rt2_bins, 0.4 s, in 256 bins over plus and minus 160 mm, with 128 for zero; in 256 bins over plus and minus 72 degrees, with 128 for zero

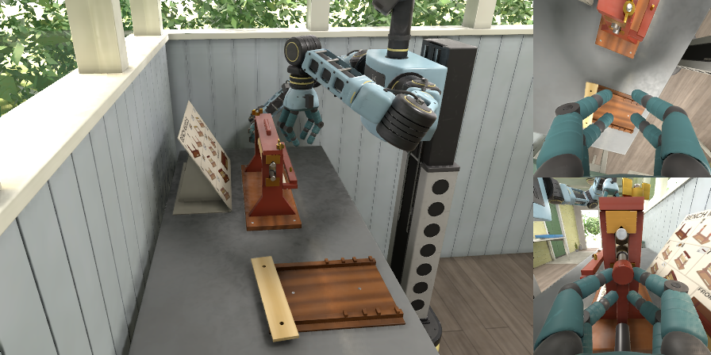R 447 -252 133, 0 100 0, 100 0 0, 17, tips 18 -15 129, 19 18 130, -19 14 130, -19 -13 130. L 385 258 322, 0 0 -100, -94 -35 0, 24, tips 19 20 131, 19 -21 131, -19 -20 131, -19 20 131. Base. Camera 553 1272 705, -7 -90 -44, -100 8 0

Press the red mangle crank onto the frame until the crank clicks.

0 128 128 128 128 128 128 248 128 112 139 128 152 147 128 152 149 128 106 148 130 134 123 128 128 136 140 128 142 128 128 115 127 128 115 129 128 142 128 128 128 128
